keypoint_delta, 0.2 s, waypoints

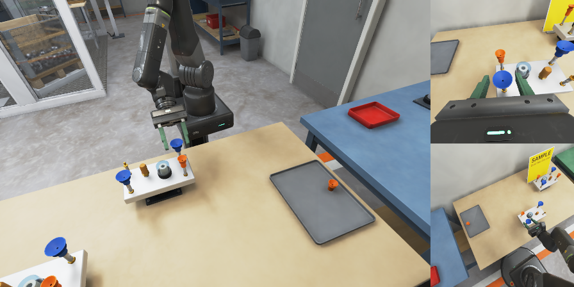R -153 471 544, 26 58 -78, -95 0 -31, 58. Base. Camera 1479, -4 66 75, 100 6 0

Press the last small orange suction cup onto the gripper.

R504482503500500500500500500 B500500500
